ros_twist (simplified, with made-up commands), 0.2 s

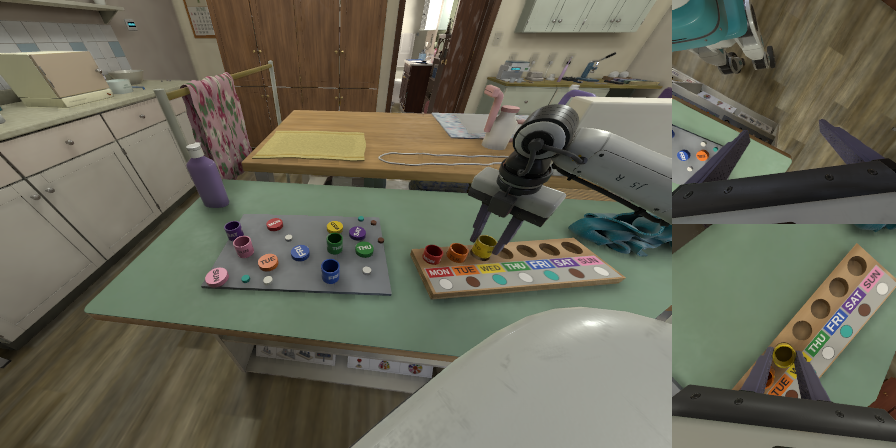R 274 -530 1002, 2 -20 -98, -99 -10 0, 39. L 380 269 1184, 0 0 -100, 0 100 0, 128. Head -32 40. Camera 142 -44 1363, 65 -40 -64, -52 -85 0

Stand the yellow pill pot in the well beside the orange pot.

right_twist: {linear: {x: 0.001, y: 0.000, z: -0.024}, angular: {x: 0.00, y: 0.00, z: 0.00}}
right_gripper: {position: 0.036}
left_twist: {linear: {x: 0.000, y: 0.000, z: 0.000}, angular: {x: 0.00, y: 0.00, z: 0.00}}
left_gripper: {position: 0.128}
head: {pan: 0.00, tilt: 0.00}
